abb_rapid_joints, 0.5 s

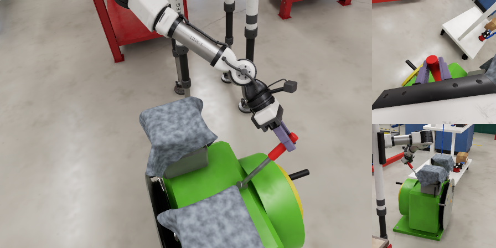R joints 66 98 -117 117 37 -21 23, 793 -11 567, 66 37 -65, 73 -50 46, 24. Torso joints 370. Camera 1166 -315 1159, -66 7 -75, 23 97 -11
MoveAbsJ [65.9,98.0,-117.5,116.6,36.6,-21.0,23.0], vmax, fine, tool0;
g_MoveTo 23.7;
Set_torso [369.6];

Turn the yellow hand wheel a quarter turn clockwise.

MoveAbsJ [64.0,99.3,-115.3,118.8,37.3,-26.6,24.5], vmax, fine, tool0;
g_MoveTo 66.4;
